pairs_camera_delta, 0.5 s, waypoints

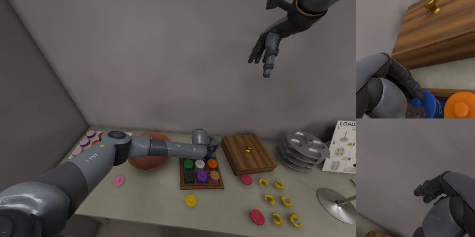R 259 -168 404, 0 74 67, 14 -67 73, 96, tips 17 -13 122, 29 106 123, 6 107 125, -18 107 121. L 190 197 758, 0 75 66, -77 42 -47, 7, tips 16 -34 123, 24 -58 124, 6 -58 124, -14 -43 56. Base. Camera 726, 0 -74 -67

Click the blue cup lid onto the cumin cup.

R: position x=+4 y=-2 z=+7 rotation rx=-0.3 ry=-0.1 rz=+0.1 | L: position x=-1 y=-4 z=-3 rotation rx=-0.4 ry=-0.3 rz=+0.2 grip=-7 thumb thumb_x=+3 thumb_y=-23 thumb_z=-9 index index_x=-1 index_y=+11 index_z=-4 middle middle_x=+0 middle_y=+11 middle_z=-5 ring ring_x=+0 ring_y=+0 ring_z=+0 | base forward=+0 left=+0 turn_left=+0.0
